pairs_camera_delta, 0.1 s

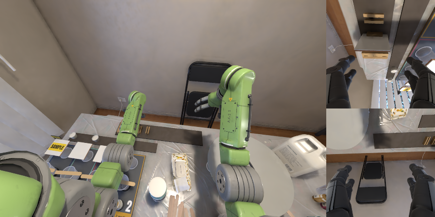R 242 2 628, 3 36 93, -99 -12 8, 126, tips 18 -74 147, 18 74 147, -18 74 147, -18 -74 147. L -249 87 853, -44 55 71, -13 75 -65, 118, tips 18 67 146, 18 -67 147, -18 -68 146, -18 67 146. Base. Camera 856, 0 -66 -75

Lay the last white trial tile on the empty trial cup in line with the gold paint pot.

R: position x=+1 y=+1 z=-1 index index_x=+0 index_y=+0 index_z=+0 middle middle_x=+0 middle_y=+0 middle_z=+0 ring ring_x=+0 ring_y=+0 ring_z=+0 | L: position x=+29 y=+6 z=+27 rotation rx=+1.4 ry=-6.4 rz=+6.0 thumb thumb_x=+0 thumb_y=+1 thumb_z=+0 index index_x=+0 index_y=-1 index_z=+0 middle middle_x=+0 middle_y=+0 middle_z=+0 ring ring_x=+0 ring_y=+0 ring_z=+0 | base forward=+0 left=+0 turn_left=+0.0
